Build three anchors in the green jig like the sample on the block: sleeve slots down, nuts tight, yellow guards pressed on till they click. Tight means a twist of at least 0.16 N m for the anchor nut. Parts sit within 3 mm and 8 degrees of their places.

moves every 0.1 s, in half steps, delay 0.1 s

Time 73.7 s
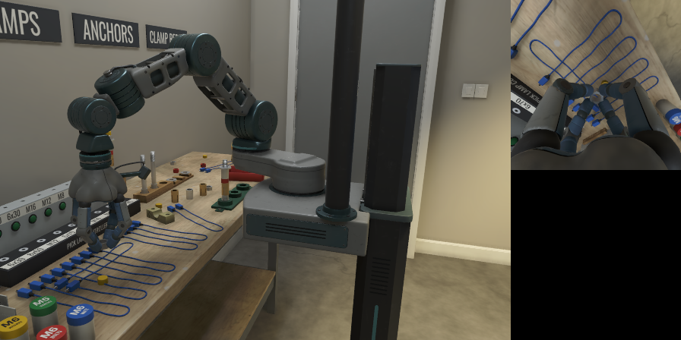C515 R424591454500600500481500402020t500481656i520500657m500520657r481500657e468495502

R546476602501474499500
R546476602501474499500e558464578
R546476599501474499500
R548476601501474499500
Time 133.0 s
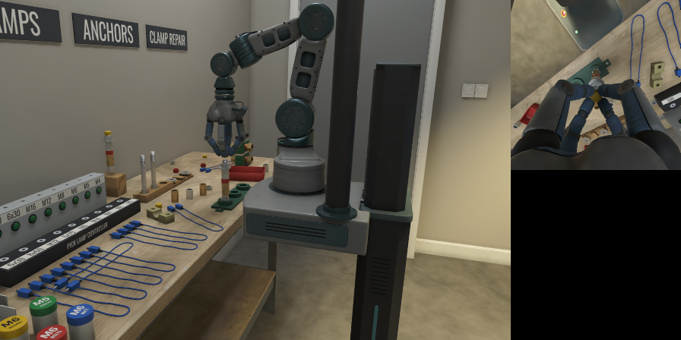C515 R478569562501600500401501514016t500483657i518500657m500518657r483500657e543475549

R500500500
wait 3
R500506500
R499512501
R500514503
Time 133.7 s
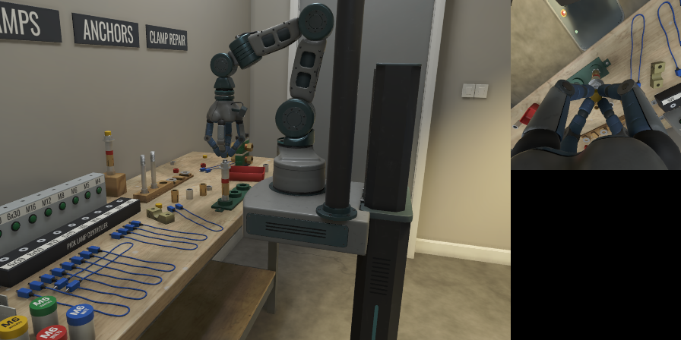C515 R478570562501600500401501514016t500483657i518500657m500518657r483500657e542475549

R500514500
R500516500
R500516500
R500518500
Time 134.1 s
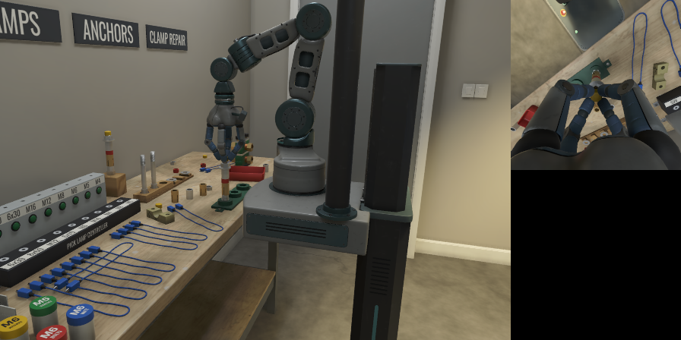C515 R478573562501600500401501514016t500483657i518500657m500518657r483500657e540474550

R501518499
R500518500500500500500
hold
hold
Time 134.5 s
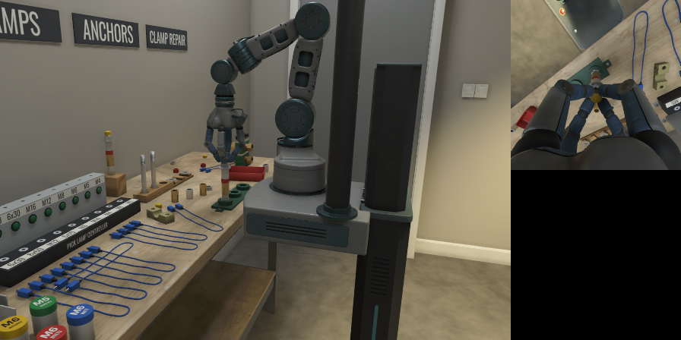C515 R478574562500600500401500514015t500483657i517500656m500517657r483500657e540474550

hold
Rt500513493i480500489m500480489r520500489
Rt500521487i469500479m500469479r531500479
R501518501t500523486i465500476m500465476r535500476
R501522501
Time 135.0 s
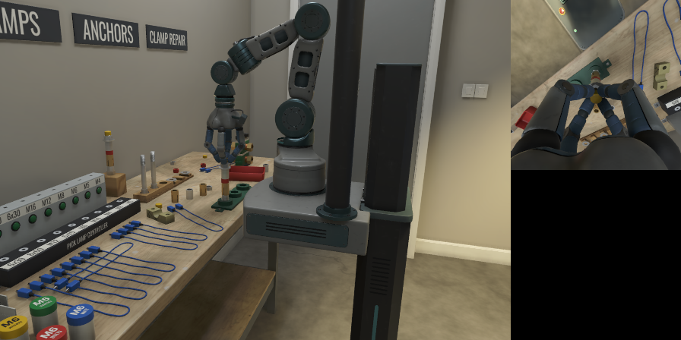C515 R478574562500600500401500514014t500484656i517500656m500517656r484500656e540474550

R501526499r534500476
R500528500
R500528500
hold
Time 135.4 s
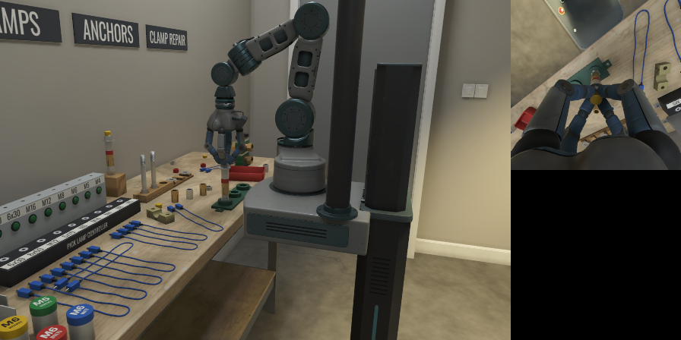C515 R478575562499600500401499514013t500484656i517500656m500517656r484500656e539474550

hold
R501516501
R501508501
R500498500
